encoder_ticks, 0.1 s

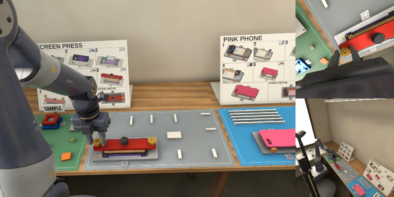R joints 21 16 119 0 45 -1, 325 -105 52, -1 0 -100, -34 -94 1, 36. Torso joints 422. Base. Camera -196 -207 596, 79 -13 -60, -20 -98 -4
2292,2227,3406,2043,2562,2035,36,422,0,0,2048

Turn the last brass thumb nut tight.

2292,2227,3407,2044,2561,1722,36,422,0,0,2048
